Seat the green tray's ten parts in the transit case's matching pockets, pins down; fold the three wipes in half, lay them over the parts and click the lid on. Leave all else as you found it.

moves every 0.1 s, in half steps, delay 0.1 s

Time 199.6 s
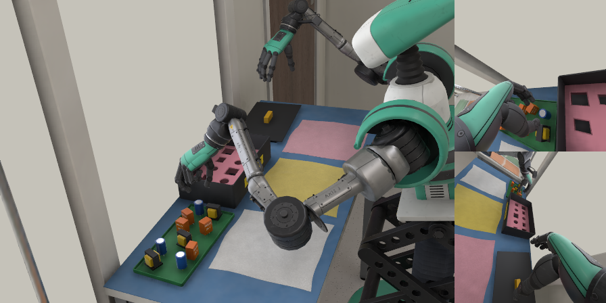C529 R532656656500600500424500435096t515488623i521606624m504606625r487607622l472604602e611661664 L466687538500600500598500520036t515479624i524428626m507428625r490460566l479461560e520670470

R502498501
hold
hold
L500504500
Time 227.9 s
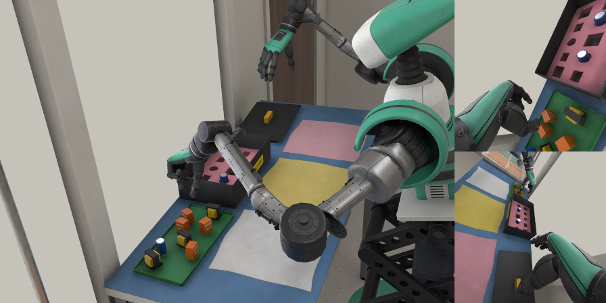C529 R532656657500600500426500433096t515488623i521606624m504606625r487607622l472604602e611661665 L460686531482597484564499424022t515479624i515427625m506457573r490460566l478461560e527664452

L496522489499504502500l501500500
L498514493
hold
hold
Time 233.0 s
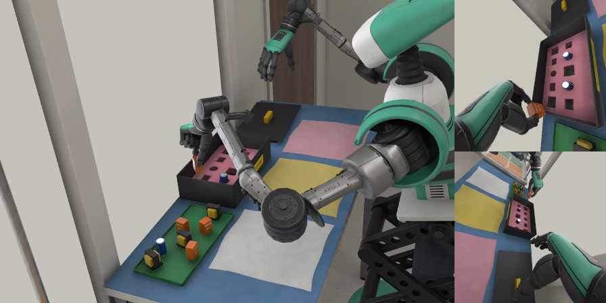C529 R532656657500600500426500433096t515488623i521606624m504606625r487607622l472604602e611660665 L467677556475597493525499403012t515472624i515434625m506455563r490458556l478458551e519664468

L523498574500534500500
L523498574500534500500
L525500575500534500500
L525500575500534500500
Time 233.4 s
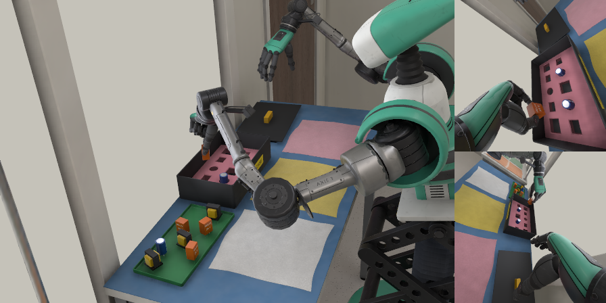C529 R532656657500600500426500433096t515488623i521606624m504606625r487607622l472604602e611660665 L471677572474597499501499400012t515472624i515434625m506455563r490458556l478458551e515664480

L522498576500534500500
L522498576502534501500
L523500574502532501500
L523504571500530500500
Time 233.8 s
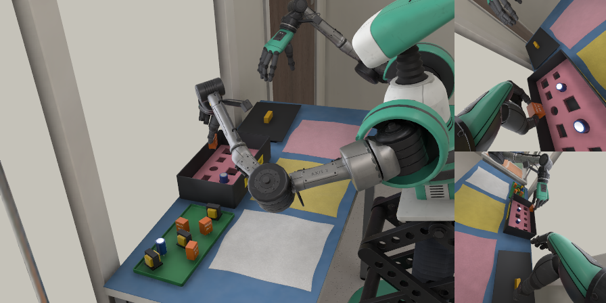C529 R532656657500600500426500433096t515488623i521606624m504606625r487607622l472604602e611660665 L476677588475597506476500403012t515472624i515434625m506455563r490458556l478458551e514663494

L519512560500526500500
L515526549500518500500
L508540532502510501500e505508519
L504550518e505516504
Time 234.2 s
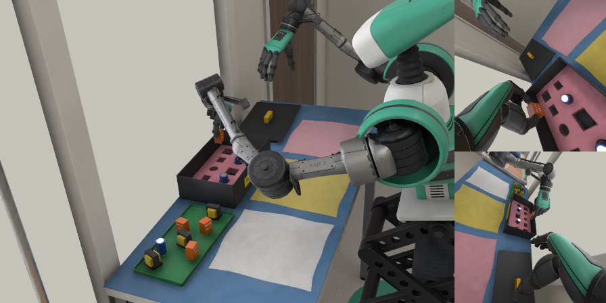C529 R532656657500600500426500433096t515488623i521606624m504606625r487607622l472604602e611660665 L480681601476597509461499408012t515472624i515434625m506455563r490458556l478458551e514662506

L499552507t500487496r500499500
L499550504
L499538502
L500526500
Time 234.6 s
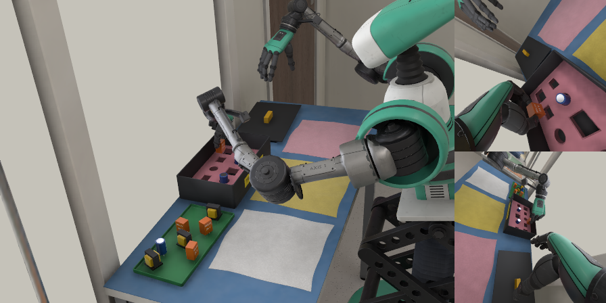C529 R532656657500600500426500433096t515488623i521606624m504606625r487607622l472604602e611660665 L480691603476597510460500408012t515472624i515434625m506455563r490457556l478458551e516666506

L501512498
hold
L500500500
hold
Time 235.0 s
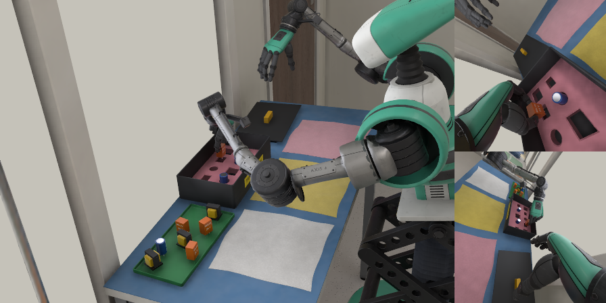C529 R532656657500600500426500433096t515488623i521606624m504606625r487607622l472604602e611660665 L480694602476597510460500408012t515472624i515434625m506455563r490457556l478458551e516668505

hold
hold
hold
L501496498
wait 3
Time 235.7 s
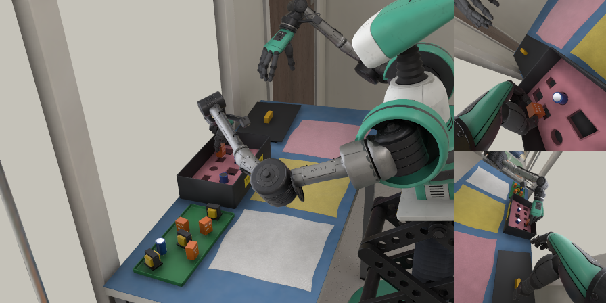C529 R532656657500600500426500433096t515488623i521606624m504606625r487607622l472604602e611660665 L480694602476597510460500408012t515472624i515434625m506455563r490457556l478458551e516668506

L500500500
L501504498501502498500
L501508498504502498500
L500512497504500498500
L498512499
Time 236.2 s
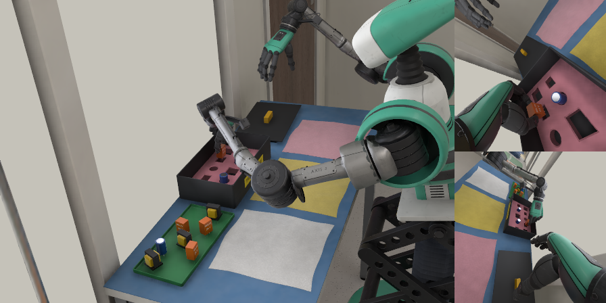C529 R532656657500600500426500433096t515488623i521606624m504606625r487607622l472604602e611660665 L480695602477597512460502409012t515472624i515434625m506455563r490457556l478458551e516668505

L498512499501500498500
L500510500
L500510500
L500510500
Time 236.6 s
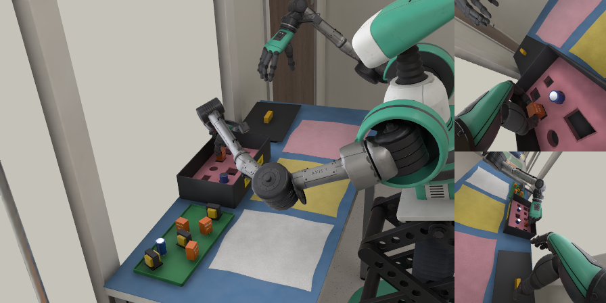C529 R532656657500600500426500433096t515488623i521606624m504606625r487607622l472604602e611660665 L480697602478597513460503409012t515472624i515434625m506455563r490457556l478458551e517670505

L501512498
L501512498
L501512498
L500510500
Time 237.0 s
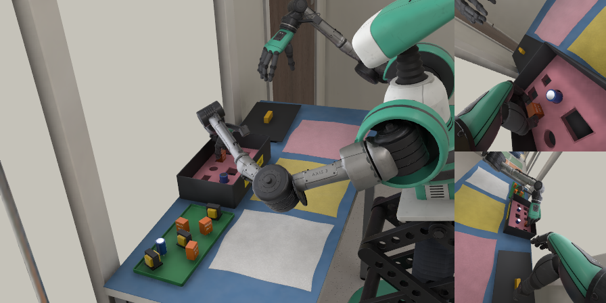C529 R532656657500600500426500433096t515488623i521606624m504606625r487607622l472604602e611660665 L480700602478597513460503408012t514472624i515434625m506455563r490457556l478458551e517671504

L500510500
hold
hold
Lt502488497i502512497
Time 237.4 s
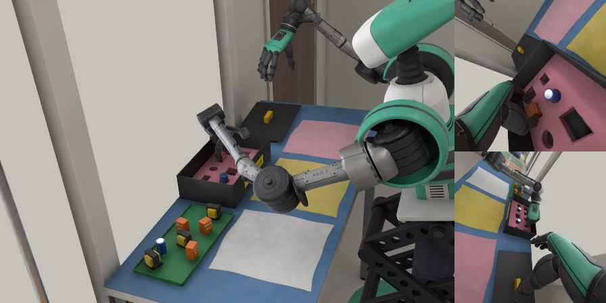C529 R532656657500600500426500433096t515488623i521606624m504606625r487607622l472604602e611660665 L480702602478597513460503408012t514472624i515434625m506455563r490457556l478458551e518672504

Lt501494499i501506499
Lt500501500i500499500
hold
Lt500502500i500499500
Lt500502500i500498500
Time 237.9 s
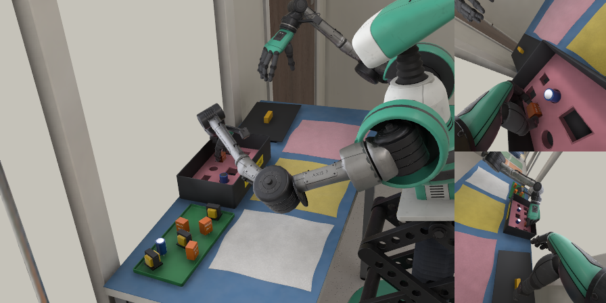C529 R532656657500600500426500433096t515488623i521606624m504606625r487607622l472604602e611660665 L480702602478597513460503408015t514474624i515433625m506455563r490457556l478458551e518672504

Lt500503500i500497500
Lt500506500i500494500m500501505r500502504l500501501
Lt501505500m500502507r500501504l501502505
Lm500501509r500503504l500502504
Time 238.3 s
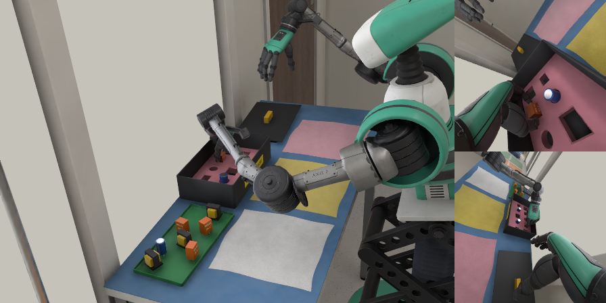C529 R532656657500600500426500433096t515488623i521606624m504606625r487607622l472604602e611660665 L480702602478597513460503408021t514478624i515428625m506456565r490458558l478458551e518672504

Lm500500506r500501505l501502506
Lm500499504r500501505l500501504
Lr500499503l501501504
Lm500500502r500500502l500500502
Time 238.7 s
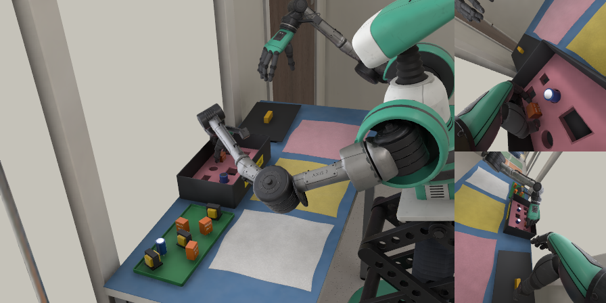C529 R532656657500600500426500433096t515488623i521606624m504606625r487607622l472604602e611660665 L480702602478597513460503408024t515480624i515426625m506457573r490460564l479461558e518672504

hold
Lr500500501
L500494500
L501488498
L503470500
L503450500
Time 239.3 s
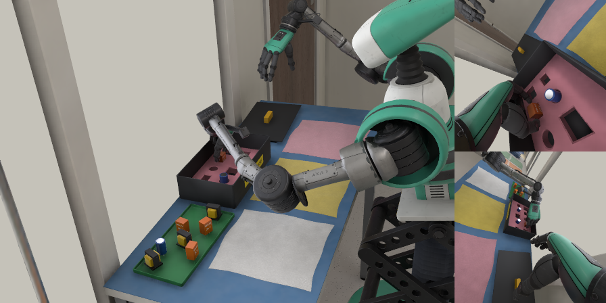C529 R532656657500600500426500433096t515488623i521606624m504606625r487607622l472604602e611660665 L480701602478597513460503408024t515480624i515426625m506457574r490460566l479461559e517671504

L502436497500498500500
L500432490500496500500
L496442476500490500500
L490458461499482502500
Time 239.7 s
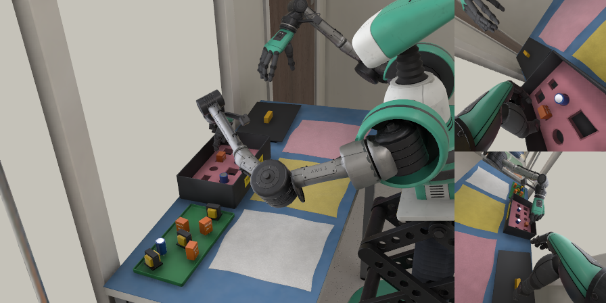C529 R532656657500600500426500433096t515488623i521606624m504606625r487607622l472604602e611660665 L480689601478597513461503408024t515480624i515426625m506457574r490460566l479461559e516667504

L486476446497474500500
L483486434498470499500e495500438
L481492430498468499500e500500432
L480496428497466500500
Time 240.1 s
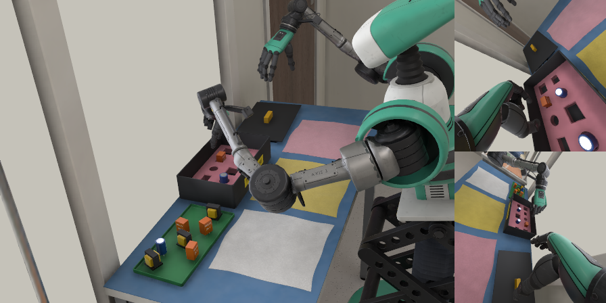C529 R532656657500600500426500433096t515488623i521606624m504606625r487607622l472604602e611661665 L477683591475597508477502403024t515480624i515426625m506457574r490460566l479461559e514666495

L480494428499466502500
L481494427499466502500
L480496428498466499500
L479496430498466499500
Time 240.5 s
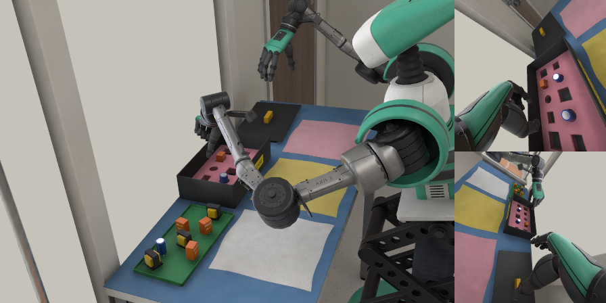C529 R532656657500600500426500433096t515488623i521606624m504606625r487607622l472604602e611660665 L473682576474596501501501400024t515480624i515426625m506457574r490460566l479461559e516666482

L480500431498466499500
L481500430500466500500
L481502430500466500500
L480500431500466500500
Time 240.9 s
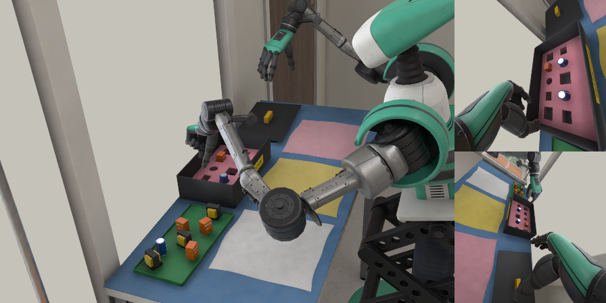C529 R532656657500600500426500433096t515488623i521606624m504606625r487607622l472604602e611660665 L469682561475597494525500403024t515480624i515426625m506457574r490460566l479461559e518666471

L480502431498466499500
L480502431498464499500
L479502433499466502500
L479502433500466500500
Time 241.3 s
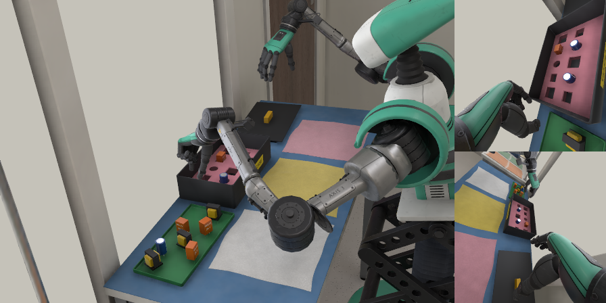C529 R532656657500600500426500433096t515488623i521606624m504606625r487607622l472604602e611660665 L465682546478597487549500413024t515480624i515426625m506457574r490460566l479461559e522665462

L480504434500468500500
L480510434500468500500
L480518438500472500500e519488466
L480528444498476499500
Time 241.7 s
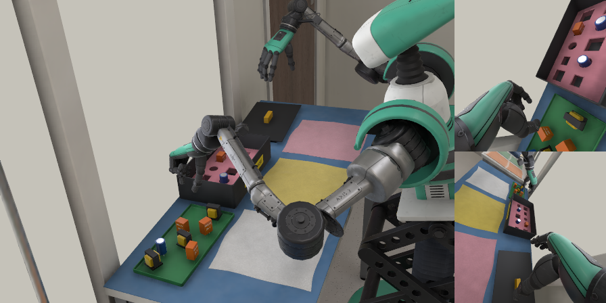C529 R532656657500600500426500433096t515488623i521606624m504606625r487607622l472604602e611660665 L460683532481597483568500427024t515480624i515426625m506457574r490460566l479461559e526664454

L481532450498480499500
L482532455500484500500
L485526463499488502500
L490518477499492502500
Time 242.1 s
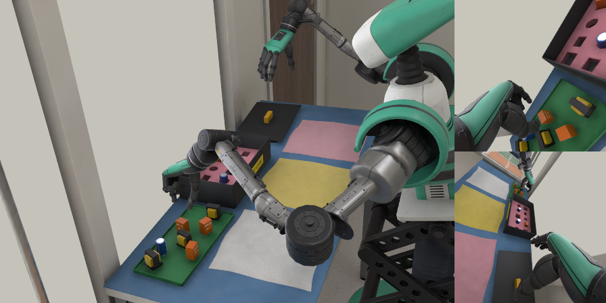C529 R532656657500600500426500433096t515488623i521606624m504606625r487607622l472604602e611660665 L456689521484597480578500438024t515480624i515426625m506457574r490460566l479461559e530663449

L496508489500496500500
hold
hold
L500500500
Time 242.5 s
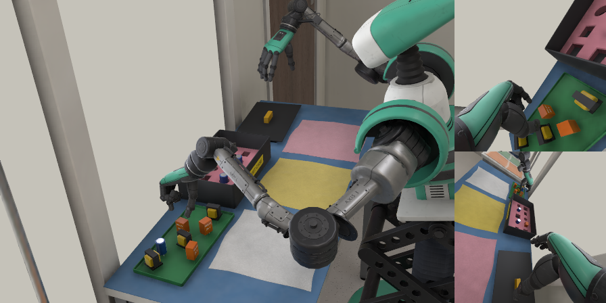C529 R532656657500600500426500433096t515488623i521606624m504606625r487607622l472604602e611660665 L455692518485597479580500441024t515480624i515426625m506457574r490460566l479461559e531663447

L500504500
L502510501
L502520501500498500500
L503530500
L501536498
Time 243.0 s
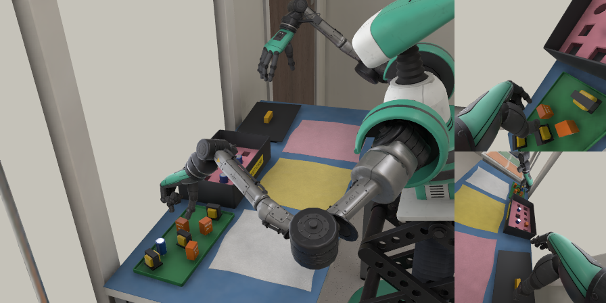C529 R532656657500600500426500433096t515488623i521606624m504606625r487607622l472604602e611660665 L455694518485597479581500441024t515480624i515426625m506457574r490460566l479461559e531663447

L501534498
L500526500
L500516500
L500506500
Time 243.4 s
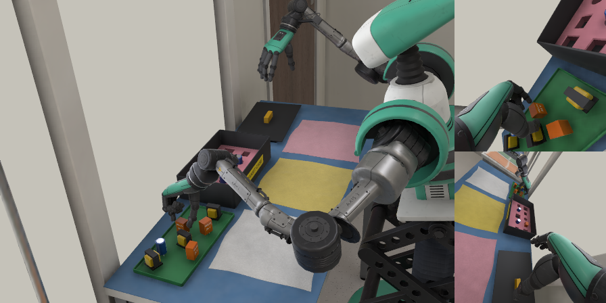C529 R532656657500600500426500433096t515488623i521606624m504606625r487607622l472604602e611660665 L455701518485597479581500441024t515480624i515426625m506457574r490460566l479461559e532665447

hold
hold
Lt500498500i500503500
Lt500496500i500505500
hold
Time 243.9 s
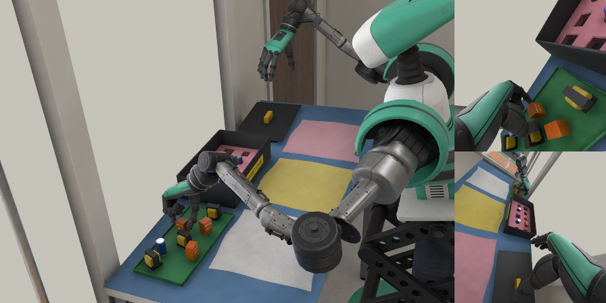C529 R532656657500600500426500433096t515488623i521606624m504606625r487607622l472604602e611660665 L455702518485597479581500441022t515479624i515427625m506457574r490460566l479461559e532665447

Lt500497500i500505500
Lt500497500i500505500
Li500505500
Lt500497500i500505500
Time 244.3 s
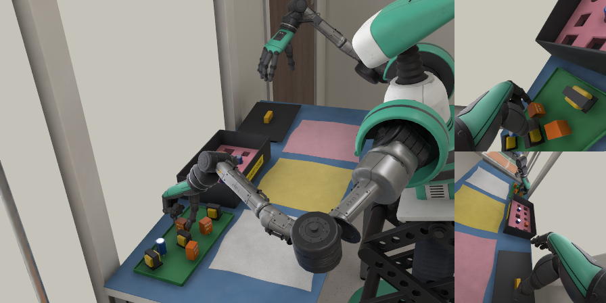C529 R532656657500600500426500433096t515488623i521606624m504606625r487607622l472604602e611660665 L455702518485597479581500441016t515475624i515433625m507457574r490460566l479461559e532665447

Lt500497501i500501500
Lt501496500i501505499m500500499
Lt501491498i502510497m500500497r500500498l500499498
Lt501487496i502515495r500500497l501500497
Lm500500497l501499497
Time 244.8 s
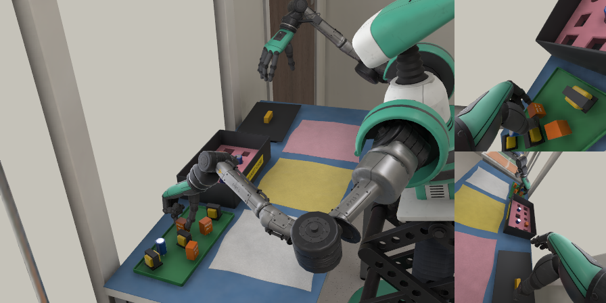C529 R532656657500600500426500433096t515488623i521606624m504606625r487607622l472604602e611660665 L455702518485597479581500441013t515474625i515435625m507457573r490460565l478461559e532665447

Lt501485496i502514496m500500497r500500497l501499498
Lm500500497r500500497l500500498
Lm500500497l500500498
Lm500500497r500500497l500500498
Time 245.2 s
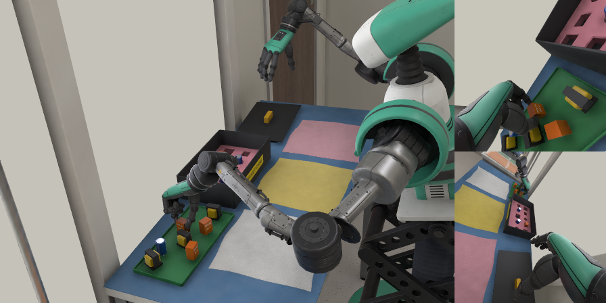C529 R532656657500600500426500433096t515488623i521606624m504606625r487607622l472604602e611660665 L455702518485597479581500441013t515474624i516436625m507457569r490460561l479460556e532665447

L500492500
L500482500m500500497r500499497l500499498
L502464501
L502448501
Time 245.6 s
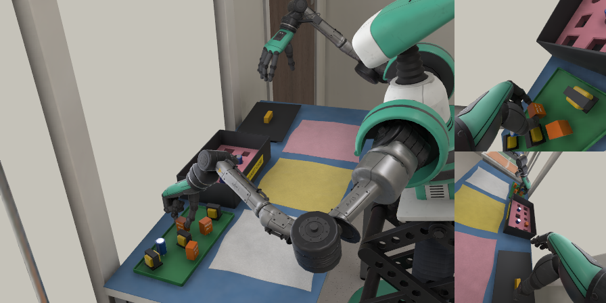C529 R532656657500600500426500433096t515488623i521606624m504606625r487607622l472604602e611660665 L455700518485597479581500441013t515474624i516436625m507456566r491459558l479460553e532665447

L504440505500504500500m500499498r499499499l500499498
L505440514500508500500
L508450526500518500500
L512460537500526500500m500499499r500499499
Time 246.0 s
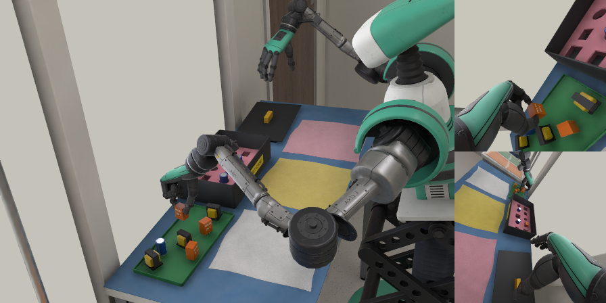C529 R532656657500600500426500433096t515488623i521606624m504606625r487607622l472604602e611660665 L456689519484597479579500439013t515474624i516436625m507456563r490458557l478458551e530663448

L513466545500532500500
L515470549500534500500
L515472549500536500500
L516472551500536500500
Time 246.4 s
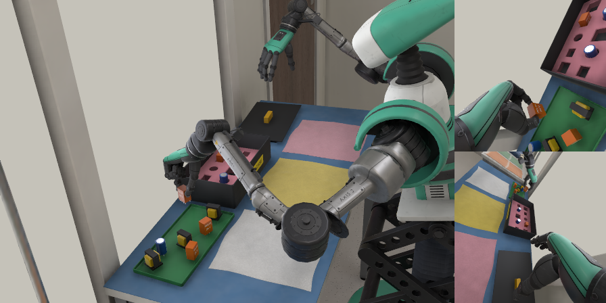C529 R532656657500600500426500433096t515488623i521606624m504606625r487607622l472604602e611660665 L458682528480597483565500424013t515474624i516436625m507455563r490457556l478458551e527663452

L513476551502536501500e482496524
L513482551502536501500
L512490550500536500500
L513494548500536500500
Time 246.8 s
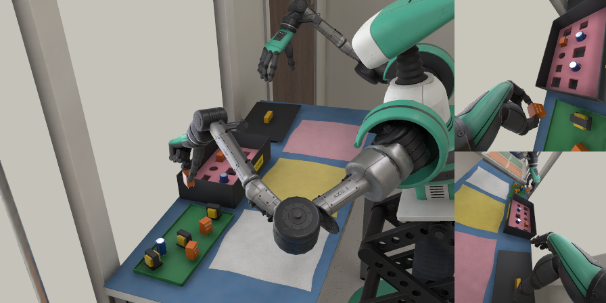C529 R532656657500600500426500433096t515488623i521606624m504606625r487607622l472604602e611661665 L461677539476596489543501410013t515474624i516436625m507455563r490457556l478458551e523662457

L513500548500536500500
L513500548500536500500
L512500550500534500500
L512498550501534498500
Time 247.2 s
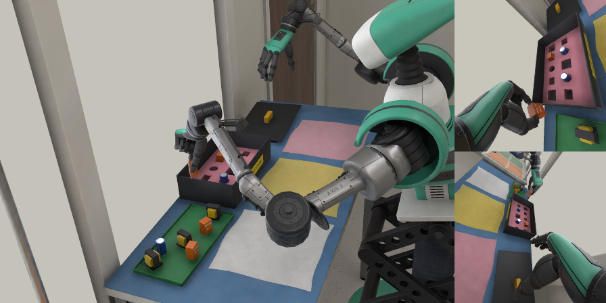C529 R532656657500600500426500433096t515488623i521606624m504606625r487607622l472604602e611661665 L463677550474596495518500402013t515474624i516436625m507455563r490457556l478458551e520663465

L512498550501536498500
L512498547500536500500
L512500547500536500500
L510498549500536500500
